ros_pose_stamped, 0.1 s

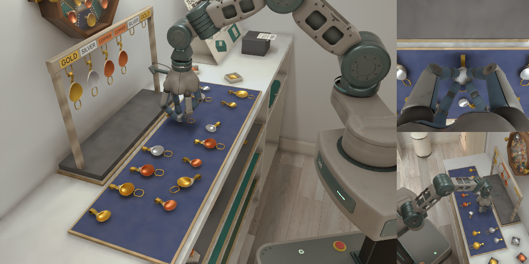R 485 -346 51, 5 -3 -100, -97 -26 -4, 25, tips 0 -23 156, 23 0 156, 0 22 155, -22 0 155. Base. Camera 557 597 631, -11 -82 -57, -99 15 -2
pose: {position: {x: 0.4848, y: -0.3458, z: 0.0509}, orientation: {x: -0.792, y: 0.609, z: -0.032, w: 0.003}}
gripper: {position: 0.0253}
thumb: {thumb_x: 0.0000, thumb_y: -0.0228, thumb_z: 0.1559}
index: {index_x: 0.0234, index_y: 0.0000, index_z: 0.1558}
middle: {middle_x: 0.0000, middle_y: 0.0215, middle_z: 0.1554}
ring: {ring_x: -0.0216, ring_y: 0.0000, ring_z: 0.1552}
base: {forward: 0.0000, left: 0.0000, turn_left: 0.000}

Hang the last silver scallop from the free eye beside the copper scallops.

pose: {position: {x: 0.4905, y: -0.3514, z: 0.0914}, orientation: {x: -0.789, y: 0.607, z: -0.096, w: 0.010}}
gripper: {position: 0.0247}
thumb: {thumb_x: 0.0000, thumb_y: -0.0226, thumb_z: 0.1554}
index: {index_x: 0.0235, index_y: 0.0000, index_z: 0.1551}
middle: {middle_x: 0.0000, middle_y: 0.0216, middle_z: 0.1553}
ring: {ring_x: -0.0213, ring_y: 0.0000, ring_z: 0.1553}
